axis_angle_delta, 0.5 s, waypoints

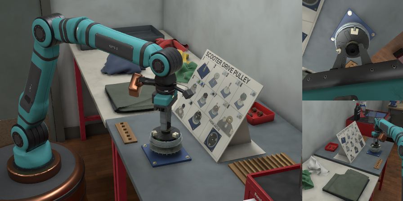R 768 -364 120, 0 0 -100, -19 -98 0, 33. Base. Camera 942 -1606 786, -16 89 -42, 98 17 -1

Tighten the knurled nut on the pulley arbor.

position: -0.1 0.1 0.1; rotation: 0.07 0.03 -1.00 1.3; gripper: 4.8
base: 0.0 0.0 0.0
